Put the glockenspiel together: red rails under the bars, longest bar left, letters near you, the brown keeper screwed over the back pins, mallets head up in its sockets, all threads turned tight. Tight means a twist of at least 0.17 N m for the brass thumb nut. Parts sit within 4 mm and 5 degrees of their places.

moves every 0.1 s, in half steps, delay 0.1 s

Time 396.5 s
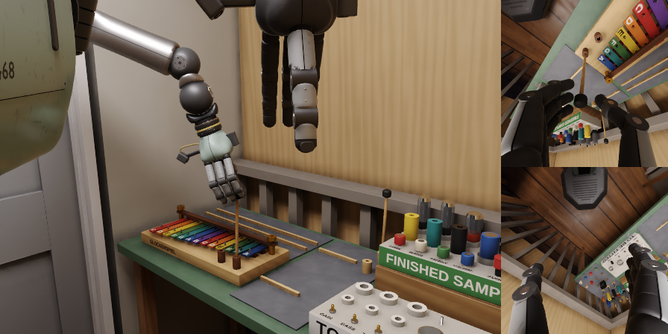C513 R511515364500600500499500600126t500425645i523574647m500574647r477574647e491426293 L487576507532595495516499599033t500526645i523476646m500475647r477476646e398473513

Lm500500499
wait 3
L502496493t500497500i500503500m500503500r500502500
L504496489t500496500i500504500m500504500r500504500
L504498489t500496500
L504498492t500496500i500504500m500504500r500504500
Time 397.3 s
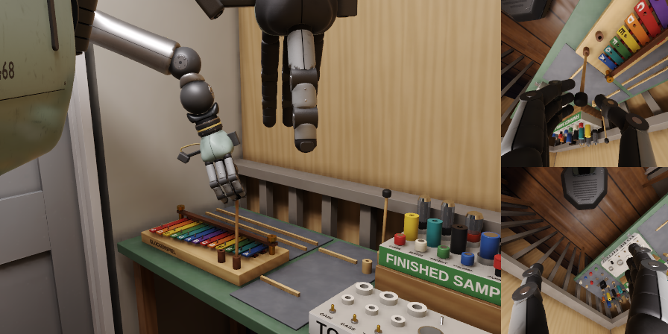C513 R511515364500600500499500600126t500425645i523574647m500574647r477574647e491426293 L488575506532595495516499599028t500524645i523478646m500478646r477478646e399473514

L502498493t500500501i500499500m500499500r500499500
Lt500498500i500501500m500501500r500500501
Lt500499500
Li500499500m500499500r500499500
Lt500497499i500501500m500501500r500501499
Lt500499500r500502500
Li500499500m500499500r500501500
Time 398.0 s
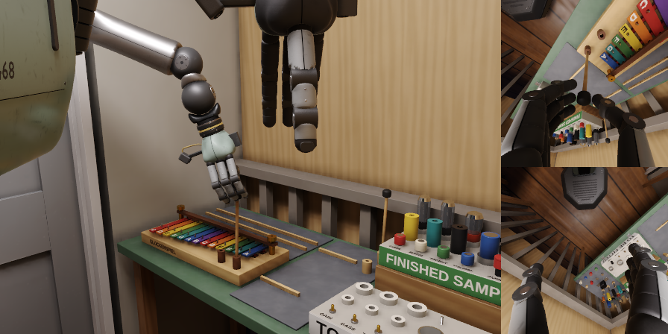C513 R511515364500600500499500600126t500425645i523574647m500574647r477574647e491426293 L488576505532595495516499599022t500520645i523480646m500480646r477480646e399473514

Lt500499500i500500501m500500501
Lt500498500i500501500m500500501
Li500501500m500501500
Lt500500501i500502500m500503500r500502500
L496498501t500499500i500501500r500501500
L493498504t500501500i500501500r500502500
L491498505
L493496504
L495496504
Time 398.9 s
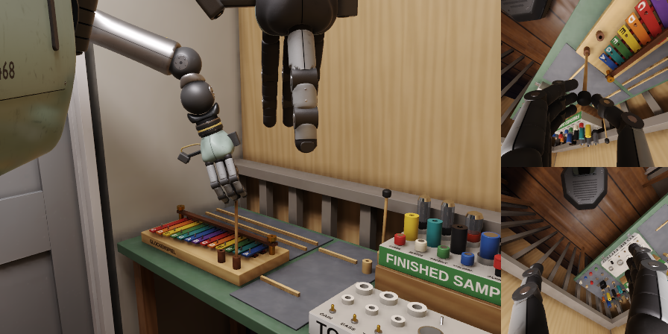C513 R511515364500600500499500600126t500425645i523574647m500574647r477574647e491426293 L488576506532595495516499599020t500520645i523481647m500481647r477482646e398473513

L497498503
hold
L497498497
hold
Lt500502500i500498500m500498500r500498500
Lt500505500i500495500m500495500r500494500
Lt500506500i500494500m500494500r500494500
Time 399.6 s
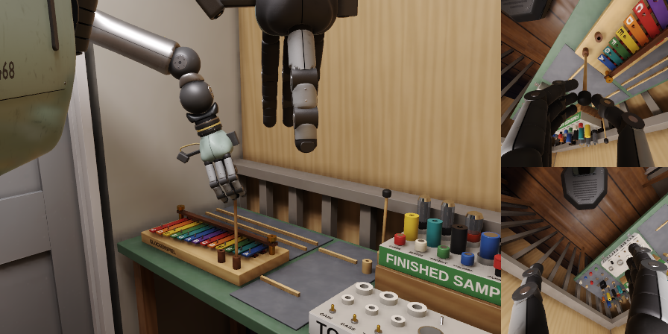C513 R511515364500600500499500600126t500425645i523574647m500574647r477574647e491426293 L487575507532595495516499599021t500520645i523481647m500482647r477482646e398473513

Lr500495500
hold
hold
hold
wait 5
L494486500
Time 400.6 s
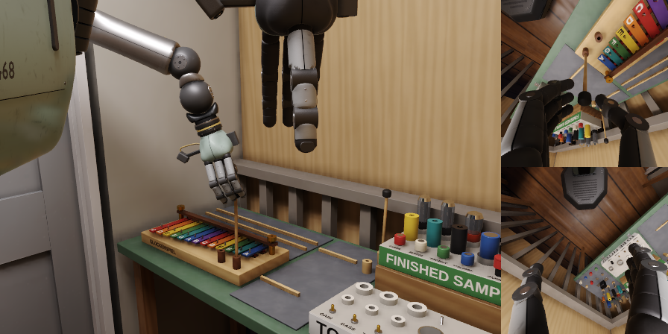C513 R511515364500600500499500600126t500425645i523574647m500574647r477574647e491426293 L487575507532595495516499599033t500526645i523475647m500476647r477475646e398473513

L492474499
L492456499e484498493
L503446500e489502496
L541460508
L580484511
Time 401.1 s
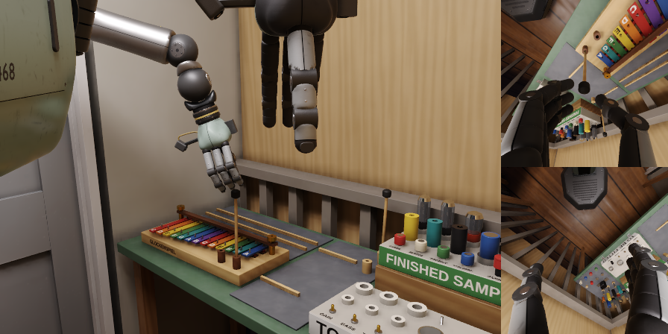C513 R511515364500600500499500600126t500425645i523574647m500574647r477574647e491426293 L487567508532595495516499599033t500526645i523475647m500476647r477475646e395472512

L600498513
L603500513
L598500514
L594498512
L593496511
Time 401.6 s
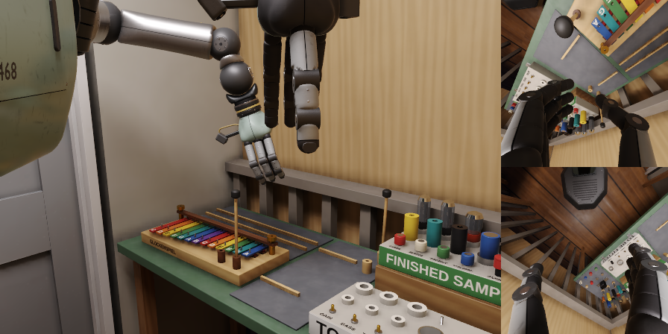C513 R512515365500600500499500600126t500425645i523574647m500574647r477574647e491426293 L513566512532595495516500599033t500526645i523475647m500476647r477475646e418478518

L596496511500500497500
L600498513
L600500513
L598500514e606518476
L598498514e609510468
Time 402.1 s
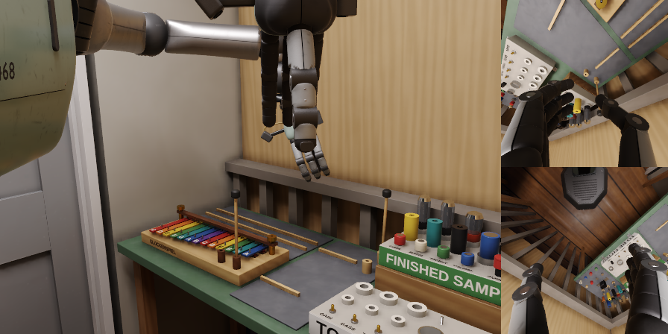C513 R511515364500600500499500600126t500425645i523574647m500574647r477574647e491426293 L539566516532594494516500599033t500526645i523475647m500476647r477475646e444485516

L598494514
L597498512
L587500510
L579502509e610492426
L563502510e600488420
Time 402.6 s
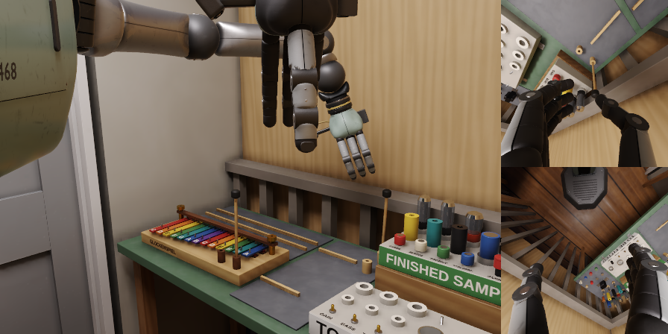C513 R511515364500600500499500600126t500425645i523574647m500574647r477574647e490426293 L566567520532594494517501599033t500526645i523475647m500476647r477475646e473487503

L545502509503500497500e583496425
L525512505503500500500e575510418
L524510503502500499500e570518415
L528504502e548520436
L517506499
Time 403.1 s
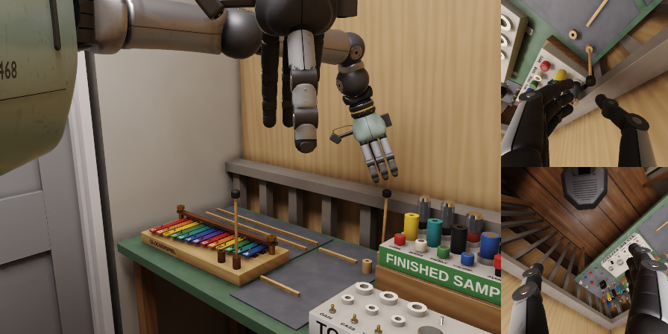C513 R511515364500600500499500600126t500425645i523574647m500574647r477574647e491426293 L580570523533594494517500599033t500526645i523475647m500476647r477475646e495487483

L500516497
L493516498
L492510499
hold
hold
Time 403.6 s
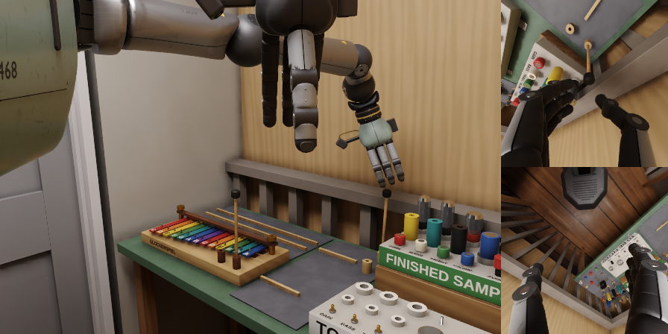C513 R511515365500600500499500600126t500425645i523574647m500574647r477574647e491426293 L583573523533594495517499599033t500526645i523475647m500476647r477475646e498491478

hold
hold
hold
hold
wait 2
L492496494
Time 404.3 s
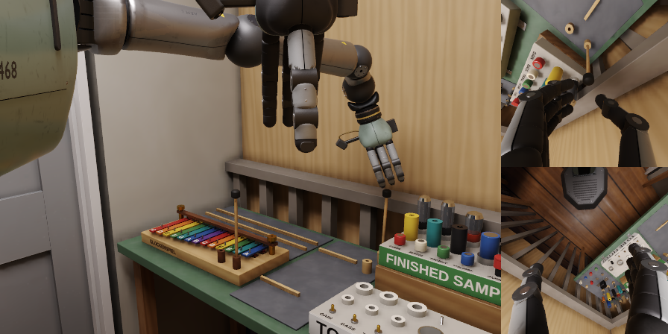C513 R511515365500600500499500600126t500425645i523574647m500574647r477574647e491426293 L583573523533594495517499599033t500526645i523475647m500476647r477475646e498491478

L491496492
hold
hold
L492498496
L492506499t500502500i500499500m500498500r500499500
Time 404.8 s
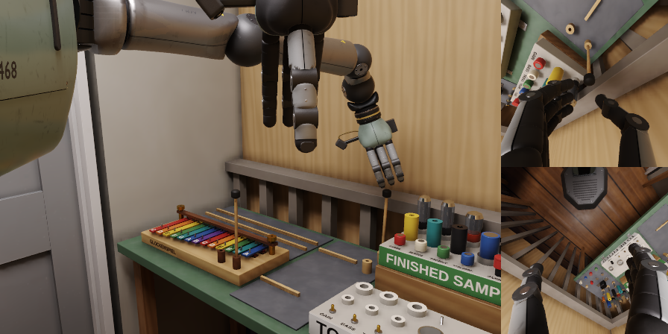C513 R511515364500600500499500600126t500425645i523574647m500574647r477574647e491426293 L583573523533594495517499599033t500526645i523475647m500476647r477475646e498490479

L490518501
L490530503
L488538505i500499500r500499500
L492530499500502500500
L493518495e497516500
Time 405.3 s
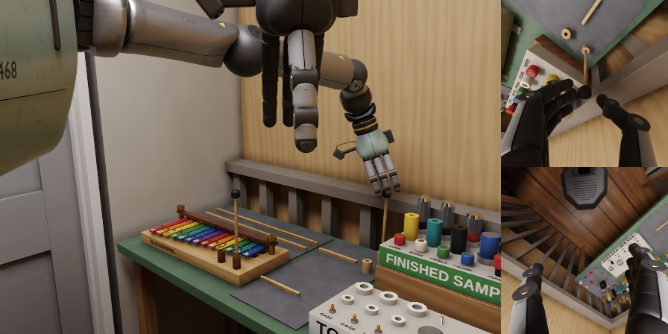C513 R511515364500600500499500600126t500425645i523574647m500574647r477574647e491426293 L581581525533594495517499599036t500528645i523474647m500474647r477474646e497495478

L495508494e495506504
L493502495e497500505
Le497500503
hold
hold
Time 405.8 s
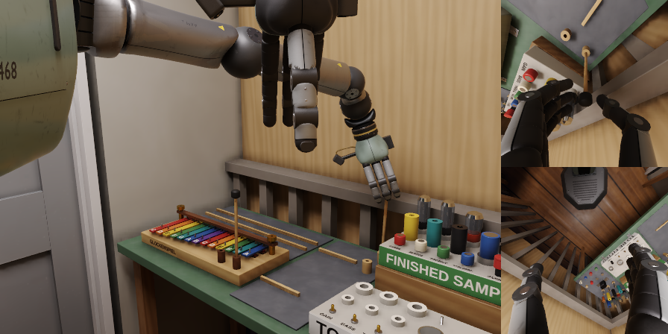C513 R511515364500600500499500600126t500425645i523574647m500574647r477574647e490426293 L582583525533594495517499598036t500528645i523474647m500474647r477474647e496496479

Lt500496500i500504500m500505500r500503500
Lt500493500i500507500m500506500r500507500
Lt500495500i500505500m500506500r500510500
Lt500495500i500505500m500506500r500505500
Lt500495500i500505500m500506500r500505500
Lt500499500i500501500m500501500r500501500
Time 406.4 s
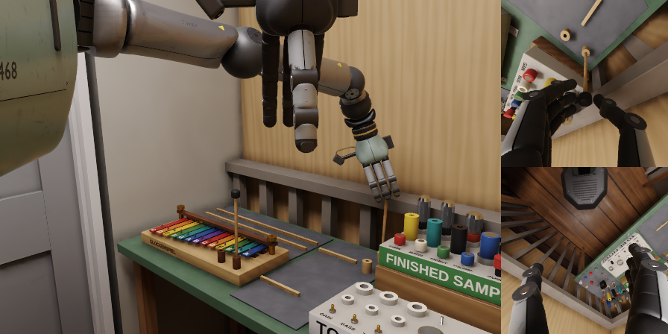C513 R511515364500600500499500600126t500425645i523574647m500574647r477574647e491426293 L582583525533594495517499598023t500522645i523480647m500481647r477482647e496496479

Lt500496499i500502500m500502499r500503500
Lm500502499
Lm500503499
Lt500497499i500501499
Lr500501499
Lm500503499
hold
L495490497
L495478497
